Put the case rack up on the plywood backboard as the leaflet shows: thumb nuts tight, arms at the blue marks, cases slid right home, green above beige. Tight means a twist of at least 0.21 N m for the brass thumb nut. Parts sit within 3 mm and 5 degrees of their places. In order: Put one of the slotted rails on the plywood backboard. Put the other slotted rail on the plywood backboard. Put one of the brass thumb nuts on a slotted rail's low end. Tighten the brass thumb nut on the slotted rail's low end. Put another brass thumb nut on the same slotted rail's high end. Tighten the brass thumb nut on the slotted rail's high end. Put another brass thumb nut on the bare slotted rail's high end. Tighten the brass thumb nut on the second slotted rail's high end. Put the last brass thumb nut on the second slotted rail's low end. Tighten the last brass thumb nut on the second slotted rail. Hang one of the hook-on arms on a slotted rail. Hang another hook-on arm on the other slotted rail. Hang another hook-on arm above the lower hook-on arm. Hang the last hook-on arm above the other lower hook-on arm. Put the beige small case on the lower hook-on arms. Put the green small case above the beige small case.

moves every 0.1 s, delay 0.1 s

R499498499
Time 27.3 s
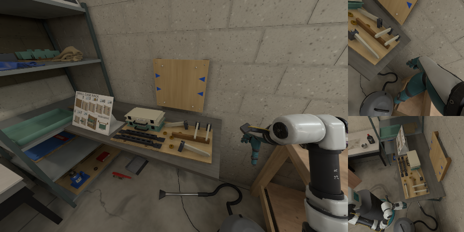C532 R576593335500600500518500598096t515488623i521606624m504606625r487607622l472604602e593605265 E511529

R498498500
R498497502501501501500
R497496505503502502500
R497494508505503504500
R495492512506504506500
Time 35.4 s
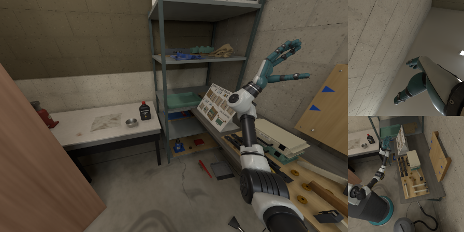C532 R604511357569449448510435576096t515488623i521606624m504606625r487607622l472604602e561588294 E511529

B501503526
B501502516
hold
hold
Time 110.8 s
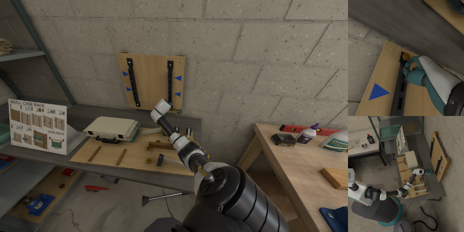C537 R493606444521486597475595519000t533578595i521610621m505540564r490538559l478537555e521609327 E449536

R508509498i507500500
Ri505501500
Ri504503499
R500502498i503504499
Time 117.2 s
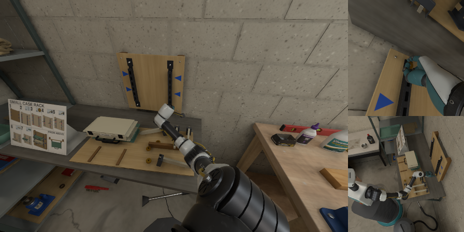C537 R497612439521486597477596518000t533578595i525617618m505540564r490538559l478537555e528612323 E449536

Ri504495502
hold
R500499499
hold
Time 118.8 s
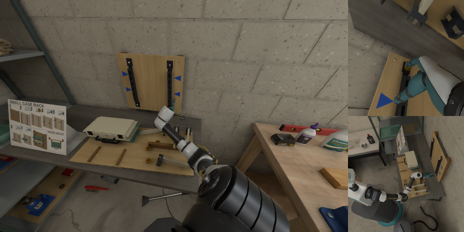C537 R497612435521487597477596518096t515488623i524602626m507605626r490540566l479538559e531614322 E449536

R488516498494499497500t500515501m500489500
R486522502492499497500t500511500i500491500m500489500
R488523506492498497500t500510500i500490500m500489500
R491520508493498497500t500512500i500490500m500488500
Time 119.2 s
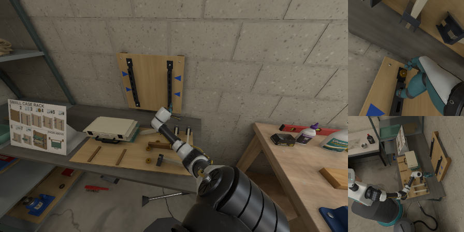C537 R493620436520494598480598509068t515506625i524589626m507589626r490540566l479539559e525614321 E449536

R494515506495498498500t500511500i500491500m500488500
R497506503t500500499i500500499m500499500
R499500499t501511498i500493499m500493498r500500498l500500499
Rt500499500i500497500m500498500r500500499l501500500
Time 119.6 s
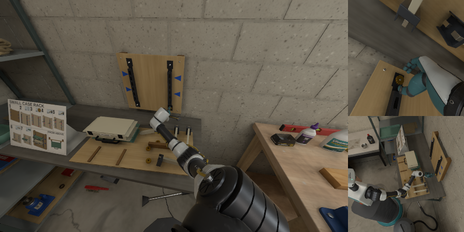C537 R491626438518500598483598503050t515515624i524581625m507579626r490540566l479539559e519613322 E449536

Rt501515498i499491499m500490498r500500498l500500499
R500498499t499499500i500498500m500499500r500500501l500500501
R501498505t500510499i500495500m500495499r500501500l500500499
R502497511t499494501i501501501m500502501r500500501l501500501
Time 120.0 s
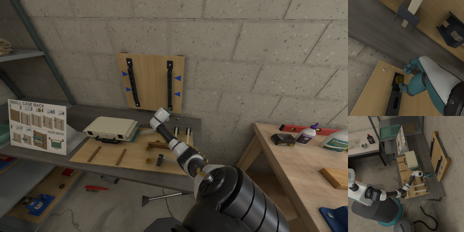C537 R490626438518500598483598503034t516524623i523574625m507573624r490540565l478539559e519613322 E449536

R503496514
R503497513t500500501i500497500m500498501l500500501
R502498508t500504500i500494500m500495500
R502498504
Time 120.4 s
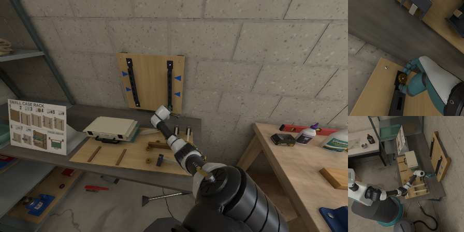C537 R491625444518500598483598503034t515522624i524572626m507572625r490540566l479539560e516610325 E449536

Rt500505500i500494500m500495500
R501497499i500494500m500495500
Rt500499500i500499500m500495500
R500497499t501511497i499494498m500495498r500500499l501500499
Rt502526491i498487496m499489495r500500497l501500497
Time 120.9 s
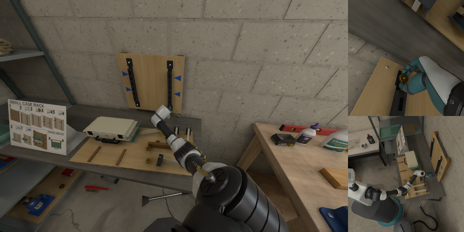C537 R492626445518500598483598503026t515525625i524567626m507566626r490540566l478539560e515609326 E449536

Rt504539483i497480493m499482491
Ri497480492r500500497l501500497
Rt504538483i497479492m499481491r500500497l501500497
R500498498501500504500
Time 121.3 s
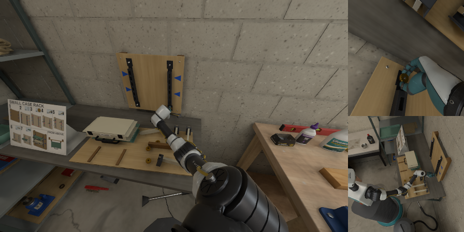C537 R492625445518500598483598503022t515528624i524565625m507566625r490540562l479539556e515609326 E449536

R500497498501500508500r500500497l500500498
R500497498502500513500r500501497l500500498
R499497498503500516500
R499497498504500518500t506536484i496481494r500501498l500501498
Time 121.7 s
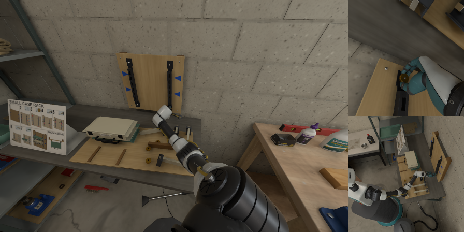C537 R492625445518500598470595505022t514528624i525564625m506566625r490540559l479539553e518609326 E449536

R499497498504500519500t505529489i497485495m499485494r500501498
R499497498504500519500t505531488i497484495m499484494
R499497498504499519500t505535485i497482493m499482492r499501499l500501499
R500497498504499519500t506538482i496480492m499481491r499501499
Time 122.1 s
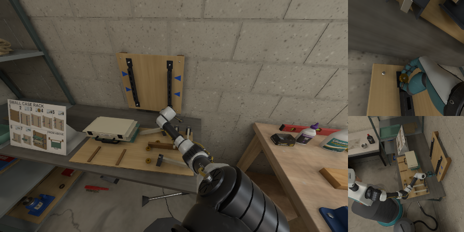C537 R491625445518500598447584510022t514528624i525564626m506566625r490541557l479540552e525611325 E449536

R500498498503500520500l500501499
R499498498503500519500i495480492r500502499
R499498498503500518500t508537483
R499498498503499515500
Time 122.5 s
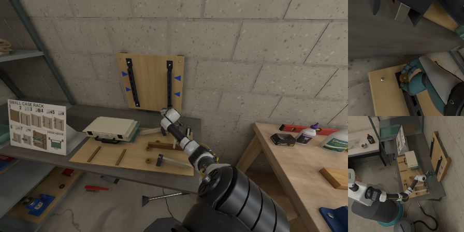C537 R492625445518501598427567513020t512529624i526564625m504564624r490543556l478541551e531611323 E449536

R499497498503499512500
R498497498502500507500
Rt510537483i495479492
R498497498
